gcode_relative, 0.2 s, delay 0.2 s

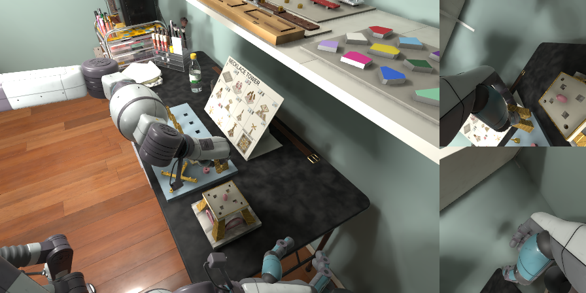R 648 -641 997, 90 30 -31, 32 -95 0, 45, tips 21 26 153, 30 91 154, 6 91 154. L 708 -273 933, 32 31 -89, -91 37 -20, 1, tips 22 -42 153, 25 -71 155, 9 -56 78. Base. Camera 372 -719 1540, 44 57 -70, 78 -63 -2

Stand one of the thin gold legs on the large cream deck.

T1 G91 G1 X0.0 Y0.0 Z0.0 A0.0 B0.0 C0.0 S44.7
T2 G91 G1 X-3.2 Y-15.8 Z-10.5 A0.0 B-0.1 C4.1 S0.0
T2 M100 (thumb) 1.3 -0.2 0.9
T2 M100 (index) -0.5 -1.0 0.9
